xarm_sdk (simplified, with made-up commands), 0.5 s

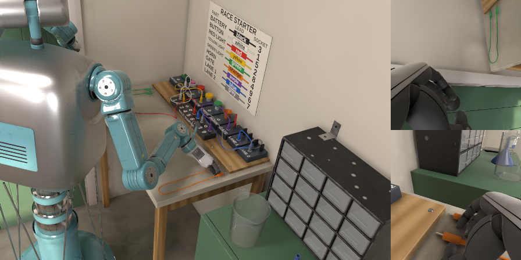R 269 -571 4, 42 -42 -81, -71 -71 0, 16, tips 17 25 107, 17 69 108, 6 44 75. L 383 102 295, 4 50 -87, -99 10 1, 12, tips 18 -28 107, 17 -66 108, 7 -44 74. Base. Camera -888 -670 994, 81 13 -58, 23 -97 9
right.set_servo_cartesian([269.0, -571.2, 3.8, 179.8, -36.2, -45.0])
right.set_gripper_position(143)
right.move_thumb(17.0, 25.2, 106.7)
right.move_index(17.2, 69.1, 107.8)
right.move_middle(6.4, 43.8, 74.6)
left.set_servo_cartesian([382.9, 102.4, 295.1, 179.3, 30.0, -96.2])
left.set_gripper_position(107)
left.move_thumb(17.7, -27.9, 106.7)
left.move_index(17.3, -66.2, 107.6)
left.move_middle(6.6, -43.6, 74.4)
base.move(0.0, 0.0, 0.0)

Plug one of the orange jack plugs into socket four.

right.set_servo_cartesian([269.5, -572.3, -2.1, 179.9, -36.3, -44.9])
right.set_gripper_position(46)
right.move_thumb(16.8, 30.6, 104.4)
right.move_index(18.3, 58.6, 104.0)
right.move_middle(6.4, 43.8, 70.3)
left.set_gripper_position(110)
left.move_thumb(17.5, -27.6, 106.8)
left.move_index(17.1, -66.0, 107.6)
left.move_middle(6.2, -43.7, 74.8)
base.move(-0.1, 0.0, 0.0)
